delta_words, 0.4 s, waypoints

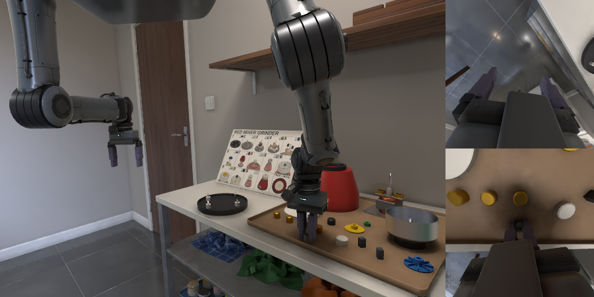R 217 346 679, 0 100 0, 78 0 -63, 17. L -367 176 958, 0 100 0, 98 0 -20, 94. Base. Camera 365, -1 14 99, 100 5 0

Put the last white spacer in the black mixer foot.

R left 17 up 30 away 30 cw 1 close 4
